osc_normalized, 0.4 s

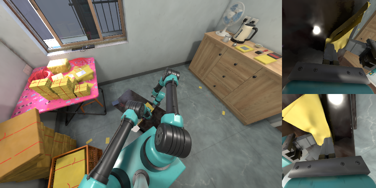R 400 -498 445, -6 50 -87, 10 -86 -50, 0. L 386 -416 436, 7 -59 -81, 10 -80 59, 0. Camera 30 -42 1492, 48 -34 -81, -58 -82 0

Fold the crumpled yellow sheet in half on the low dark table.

[0.002, 0.006, -0.006, 0.000, 0.000, 0.000, 1.00, 0.000, 0.000, 0.000, 0.000, 0.000, 0.000, 1.00]
